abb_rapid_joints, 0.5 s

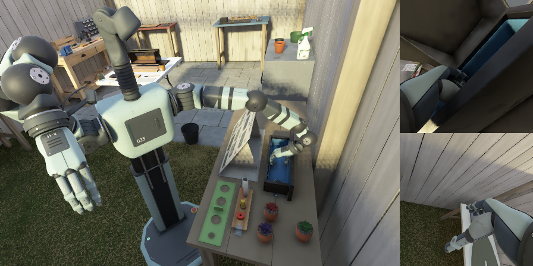R joints 162 26 53 79 76 -34 -43, 498 -211 1395, 0 0 -100, 100 0 0, 81, tips 13 -10 103, 18 89 104, 3 90 105, -11 90 102. L joints 92 45 -9 44 -32 -85 -154, 362 519 885, -5 0 -100, 74 67 -3, 40, tips 9 -13 105, 17 -74 107, 3 -57 106, -10 -67 102. Torso joints 825. Base. Camera 857 -151 1693, -71 37 -60, 53 84 -12
T_ROB_R: MoveAbsJ [161.5,25.7,53.2,79.1,76.4,-33.9,-42.5], vmax, fine, tool0;
T_ROB_R: g_MoveTo 80.6;
T_ROB_R: Set_thumb [12.6,-10.3,103.3];
T_ROB_R: Set_index [17.7,89.0,104.3];
T_ROB_R: Set_middle [3.3,89.6,105.3];
T_ROB_R: Set_ring [-10.5,89.9,102.2];
T_ROB_L: MoveAbsJ [91.6,44.9,-8.7,44.1,-31.9,-85.1,-154.3], vmax, fine, tool0;
T_ROB_L: g_MoveTo 39.9;
T_ROB_L: Set_thumb [9.2,-13.2,105.4];
T_ROB_L: Set_index [17.4,-74.1,106.6];
T_ROB_L: Set_middle [3.5,-57.2,105.5];
T_ROB_L: Set_ring [-10.4,-67.0,102.4];
Set_torso [824.7];
Set_base [0.0,0.0,0.0];

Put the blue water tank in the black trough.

T_ROB_R: MoveAbsJ [161.5,25.5,53.2,79.0,76.4,-33.9,-42.5], vmax, fine, tool0;
T_ROB_R: Set_thumb [12.5,-10.3,103.3];
T_ROB_L: MoveAbsJ [90.9,45.1,-7.8,43.3,-31.3,-85.7,-154.5], vmax, fine, tool0;
T_ROB_L: g_MoveTo 30.0;
T_ROB_L: Set_thumb [12.7,-20.8,104.0];
T_ROB_L: Set_index [17.7,-63.8,105.4];
T_ROB_L: Set_middle [3.6,-59.7,104.9];
T_ROB_L: Set_ring [-10.4,-62.1,102.4];
Set_base [-0.1,0.0,0.0];
